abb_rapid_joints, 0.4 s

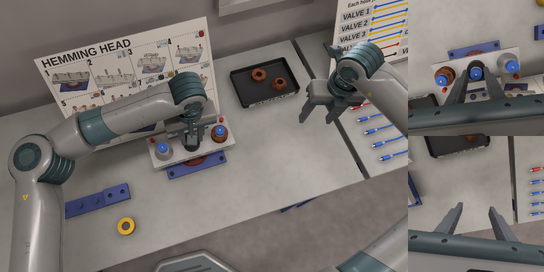R joints 114 72 -99 103 -79 102 -133, 519 -498 184, 0 0 -100, -27 -96 0, 66. L joints 95 -2 -81 82 95 -99 -94, 557 -142 147, -1 0 -100, -1 100 0, 39. Torso joints 641. Base. Camera 233 -95 959, 37 -9 -93, -24 -97 0
T_ROB_R: MoveAbsJ [114.5,72.5,-98.9,103.1,-79.5,102.3,-133.1], vmax, fine, tool0;
T_ROB_R: g_MoveTo 65.5;
T_ROB_L: MoveAbsJ [95.5,-2.4,-81.3,82.2,94.6,-99.0,-93.9], vmax, fine, tool0;
T_ROB_L: g_MoveTo 38.5;
Set_torso [640.9];
Set_base [0.0,0.0,0.0];

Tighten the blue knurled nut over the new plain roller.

T_ROB_L: MoveAbsJ [96.7,-2.3,-82.9,82.1,96.0,-97.6,-40.8], vmax, fine, tool0;
